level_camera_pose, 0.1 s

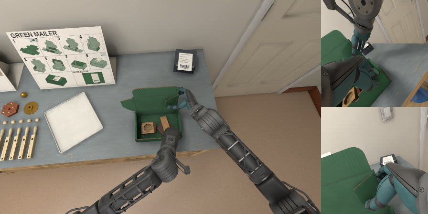R 55 667 300, -76 62 21, 28 1 96, 61, tips 15 7 124, 21 82 126, 4 82 125, -12 83 122. L 61 738 134, 5 98 18, -22 18 -96, 0, tips 16 -40 124, 20 -53 126, 5 -50 124, -12 -46 121. Base. Head 0 69. Camera 1617, 0 93 36, 100 0 0
R514667325424562521528501596061t500500500i500500500m500500500r500500500 L515684284505598518478518404000t500500500i500500500m500500500r500500500 B500500500 E500500

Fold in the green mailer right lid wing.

R514667325424562521528501596057t502504501m500501500 L515685283504598518478518404000t501468483i499523489m500506497r501504498 E501500
